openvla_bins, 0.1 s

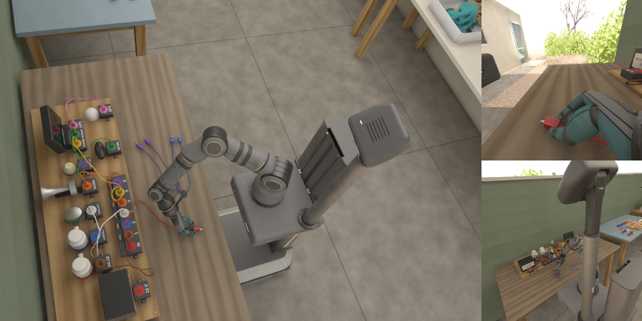R -187 273 1593, 60 35 72, 2 89 -45, 3, tips 13 27 104, 13 49 105, 6 37 59. Base. Camera 1556, 17 -46 -87

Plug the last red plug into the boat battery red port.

129 124 120 128 123 130 0 128 129 128 128 128 129 128 128 127 128 128 128
